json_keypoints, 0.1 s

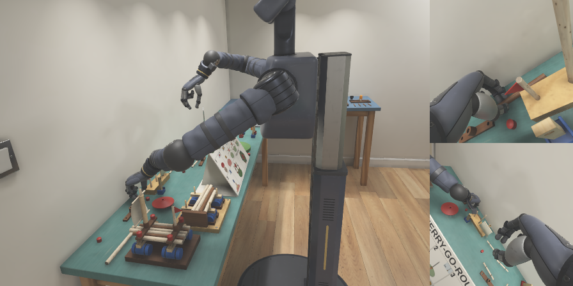R 450 -150 352, 0 0 -100, 90 43 0, 18, tips 14 30 125, 24 63 125, 7 63 125, -10 40 66, -21 39 60. L 654 96 18, 12 1 -99, -99 -4 -12, 7, tips 15 -36 124, 24 -58 125, 6 -58 125, -10 -40 64, -21 -39 58. Base. Camera 30 1064 620, 25 -91 -33, -97 -24 -7
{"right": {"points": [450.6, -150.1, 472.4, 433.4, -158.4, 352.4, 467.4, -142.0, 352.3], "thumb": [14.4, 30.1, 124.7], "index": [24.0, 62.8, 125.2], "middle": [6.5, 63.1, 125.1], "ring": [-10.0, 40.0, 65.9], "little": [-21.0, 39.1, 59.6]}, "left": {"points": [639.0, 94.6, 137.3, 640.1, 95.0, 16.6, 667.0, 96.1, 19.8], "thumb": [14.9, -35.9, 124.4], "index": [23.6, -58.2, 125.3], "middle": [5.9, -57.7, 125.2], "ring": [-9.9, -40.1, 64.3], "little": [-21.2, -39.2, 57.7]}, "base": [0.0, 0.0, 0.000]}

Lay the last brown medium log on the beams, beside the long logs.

{"right": {"points": [450.6, -149.5, 472.4, 433.3, -158.0, 352.4, 467.7, -141.4, 352.4], "thumb": [14.5, 30.0, 124.7], "index": [24.1, 63.2, 125.2], "middle": [6.5, 63.5, 125.1], "ring": [-10.0, 40.1, 65.5], "little": [-20.7, 39.2, 59.6]}, "left": {"points": [638.0, 116.0, 136.2, 642.1, 115.7, 15.9, 661.9, 116.3, 18.2], "thumb": [14.9, -38.9, 123.4], "index": [23.0, -55.7, 124.4], "middle": [5.7, -55.4, 124.3], "ring": [-9.9, -40.1, 62.7], "little": [-21.1, -39.1, 56.0]}}
